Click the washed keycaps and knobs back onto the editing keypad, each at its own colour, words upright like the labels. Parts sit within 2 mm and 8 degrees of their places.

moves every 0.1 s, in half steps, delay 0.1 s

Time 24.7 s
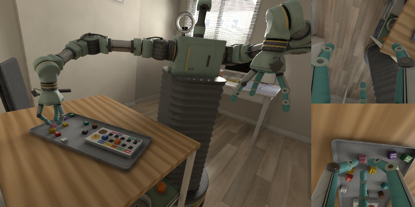C521 R395596413500600500571500570029t500478647i519511647m481511646e417511475 L588535377500600500401500483142t500582647i571459647m429459647e642485423

R502510502
hold
hold
R502496502t500504500i496498500m503498500
Rt500505500i495497500m504498500
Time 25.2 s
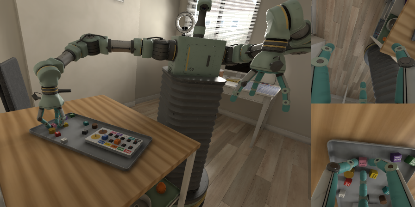C521 R395599413500600500571500571029t500478647i519511647m481511646e417511474 L588535377500600500401500483142t500582647i571459647m429459647e642485423

R502498502t500505500m504498500
R502498502t500502500i499499500m504498500
Rt500503499i496497498m502498499
Rt500504498i494496497m504497498
Rm503498498
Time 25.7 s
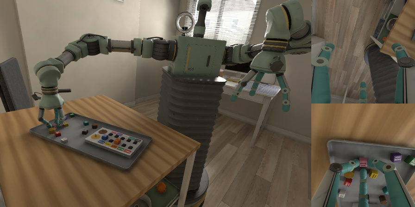C521 R395599413500600500571500571019t500482647i515510647m486508646e417511474 L588535377500600500401500483142t500582647i571459647m429459647e642485423

Rt500505498i494495497m503498498
Ri495494497m502499499
hold
hold
R528472499500484500500
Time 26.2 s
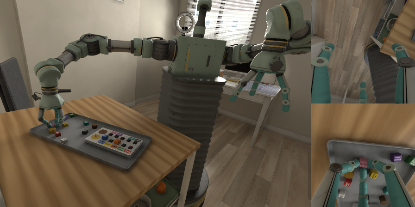C521 R395599413500600500571500571015t500483646i513510646m489506644e417511474 L588535377500600500401500483142t500582647i571459647m429459647e642485423

R558446494500464500500
R600426489498438500500i496493498
R630428487498418500500
R652448484500406500500
R658474482500400500500
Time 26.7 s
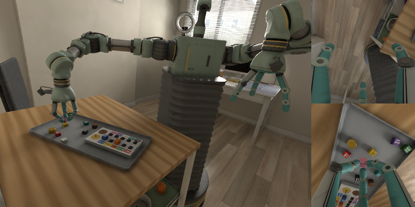C521 R417586410500600499531501595015t500482647i514510647m489506644e417508479 L588535377500600500401500483142t500582647i571459647m429459647e642485423

R658492480502400500500
R656498480500398500500
R654498480500400500500
R648498480500404498500
R624504485500420498500
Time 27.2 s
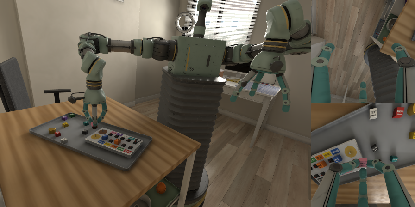C521 R451586405500600500455500589015t500482647i514509647m489506644e419511466 L588535377500600500401500483142t500582647i571459647m429459647e642485423

R592510488500440498500i497493497
R552512495500466500500
R522510499
R506504502
hold
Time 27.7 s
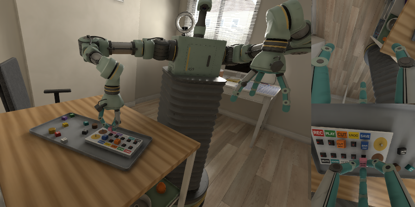C521 R463588403500600500432500573015t500482647i514509647m489506644e422514459 L588535377500600500401500483142t500582647i571459647m429459647e642485423

hold
hold
R500506502500506500500
R498514502500510500500
R498518504i497494498m499501501e502498490
R500514502
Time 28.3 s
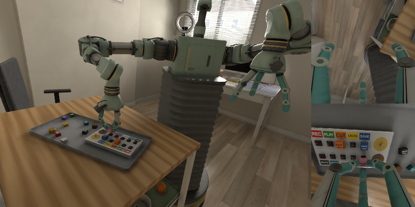C521 R463590403500600500435500576016t500482647i514509647m489506644e422514458 L588535377500600500401500483142t500582647i571459647m429459647e642485423

R502510502
R502508502t500503499i497496498
R502506504t500501500i499499500
Rt500499500i501500500
Rt500498500i502501500m498501500
